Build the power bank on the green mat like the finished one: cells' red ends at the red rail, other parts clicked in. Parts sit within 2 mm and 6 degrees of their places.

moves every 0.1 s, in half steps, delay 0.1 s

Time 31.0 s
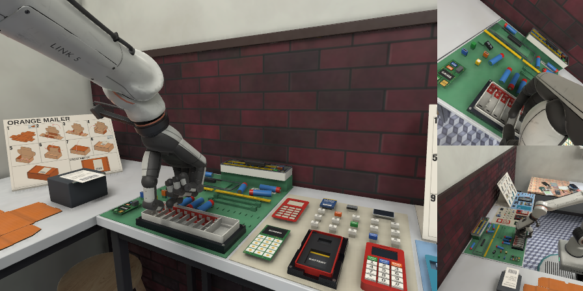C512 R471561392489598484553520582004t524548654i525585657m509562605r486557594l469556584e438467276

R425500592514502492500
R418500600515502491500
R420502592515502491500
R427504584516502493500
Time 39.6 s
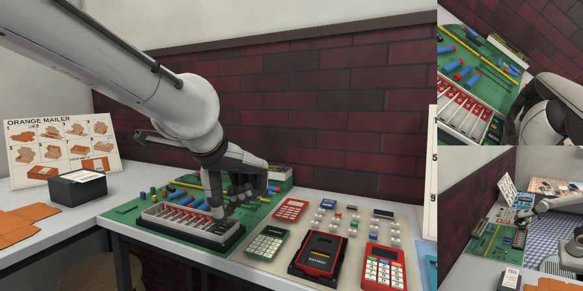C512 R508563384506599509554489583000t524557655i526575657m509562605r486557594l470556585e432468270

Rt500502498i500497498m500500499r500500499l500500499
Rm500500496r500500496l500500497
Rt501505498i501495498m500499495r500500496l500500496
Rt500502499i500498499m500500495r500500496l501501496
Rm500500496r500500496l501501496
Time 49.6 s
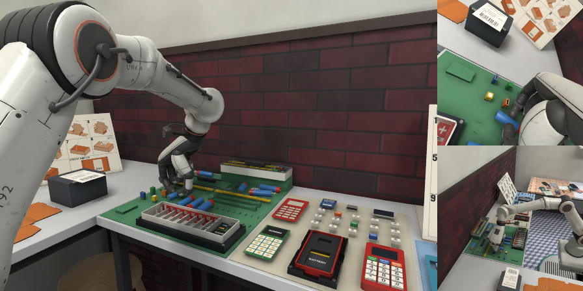C512 R472573442507600494430510570001t525550654i525584656m509562593r486558584l470558575e459487332

R500468493
R495452474505496503500m500501497r499502498l500501498
R489444449511490509500
R483456417517484515500m500502499r499502498
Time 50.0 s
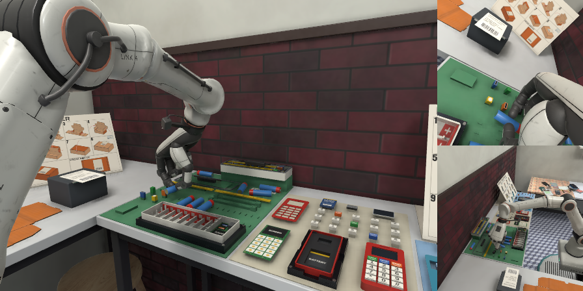C512 R470564437505600498427505568002t525550654i525584656m509563589r486560580l469559573e457482325

R479478393520480517500
R476494387521478520500
R477500397518480520500
R483508424511486516500
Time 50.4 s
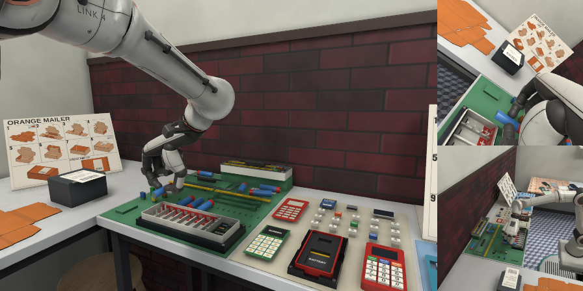C512 R465561415492598515418484555003t525550654i525584656m509564589r485560579l469559572e453472305

R489512453504490512500
R493510477
hold
hold
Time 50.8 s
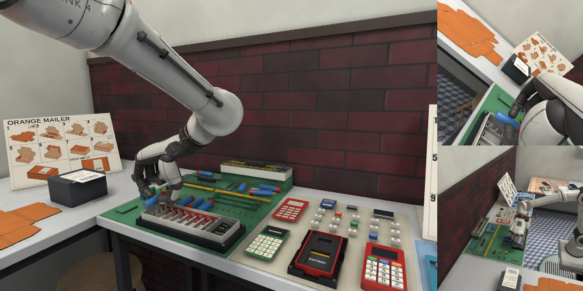C512 R463563409486597517417479551003t525550654i525584656m509564589r485560579l469559572e453471303

R501498498
hold
R502504497
R503508495502498501500
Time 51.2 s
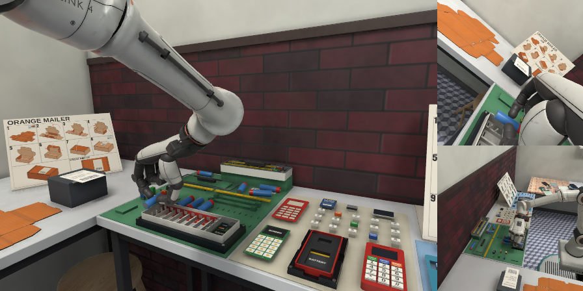C512 R463563409486598517417479551003t525550654i525584656m509564589r485560579l469559572e453471303

R500516496
R499520497
R498514496
R499502494500500500500
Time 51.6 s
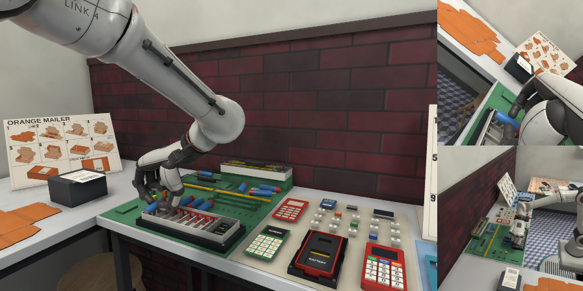C512 R463567409485597517416478551003t525550654i525584656m509564589r485560579l469559572e454472304

R499498494496500502500
R500500496493500503500
R499500497492500505500
R499502497491500506500
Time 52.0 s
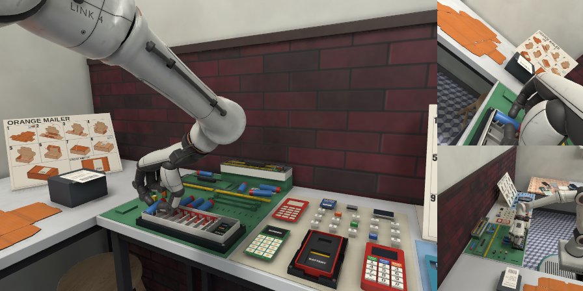C512 R463567408483598513417479551002t524550654i525584656m509564589r485560579l469559572e455473306

R501502498
R501500498497500501500t502505498i501495498
R501500498t500502499i500498499
Rt500499500i500501500
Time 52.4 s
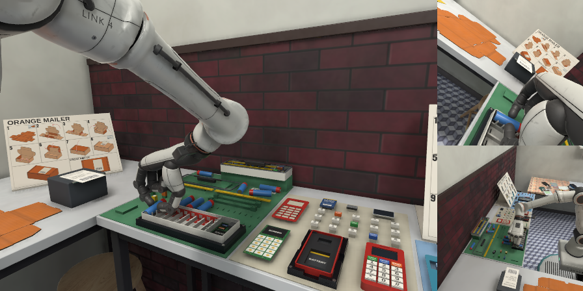C512 R463567408481598510417479552002t524550654i525584656m509564589r485560579l469559572e456473308

Ri500502500
Rt500498500
Rt500499500
hold
hold
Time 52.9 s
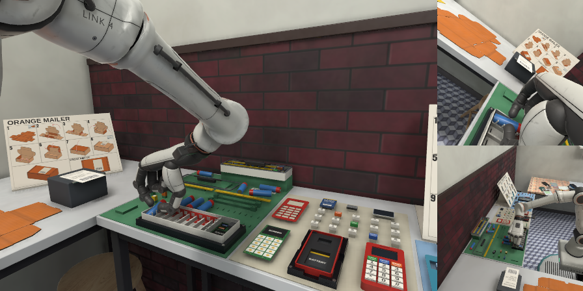C512 R463568408481598510417479552005t524549654i525585656m509564589r485560579l469559572e456473308

hold
R498500499r501500500l499500500
Ri499501501
hold
R499498497
Ri500499500
Rr499500500l501500500
R501492498
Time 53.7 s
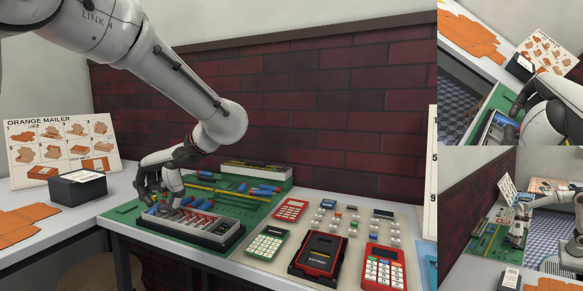C512 R463568408481598510417479552005t523548655i525586657m509564589r486560579l468559572e456473308

R500480500
R505472508496500491500m500499502r500499502l501499502
R510472522489500479500m500499508r500496504l501497504
R513478529487502476500t501499500m500497510r500498508l501497508
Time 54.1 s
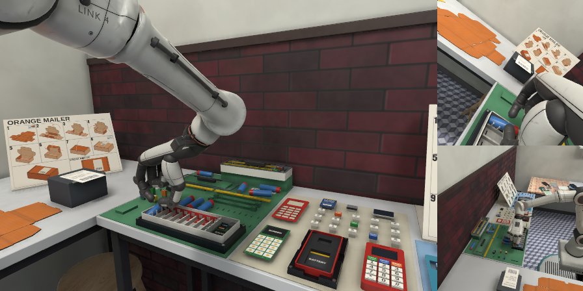C512 R464563411488599506416487553004t523548654i525585657m509563593r486558582l469558574e455473308

R510488525489502479500m500499510r500499506l501499506
R508496514495500485500m499500507r500500504l501500503
R504498505m500500503r500500503l501500502
Rm500500503r500500503l500500502
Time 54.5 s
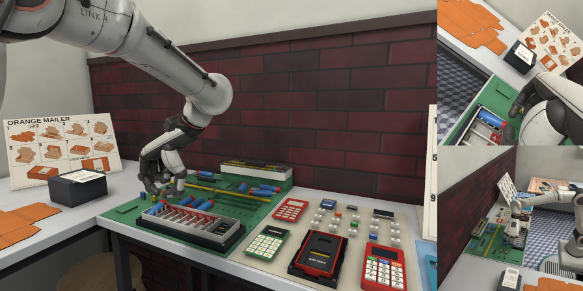C512 R467562414499600501416499554005t524548655i525585657m509561603r486557589l469556580e454474311

Rr500500503l500500502
Rt500505500i501494500r500500504l501499503
hold
Rt500504500i501494499
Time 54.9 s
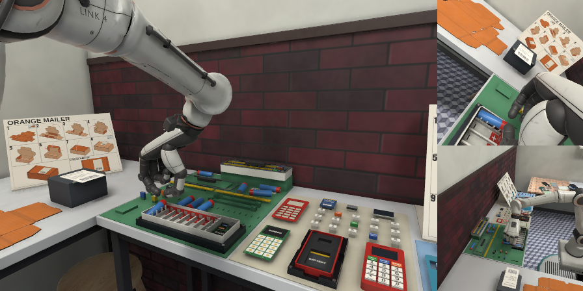C512 R467562414499600501416499554000t524551654i526581657m509561605r486557593l470555584e454474310

Rt500503500i500494499
Rt500503500i500495500
Rt500503500i500496500
Rt500504500
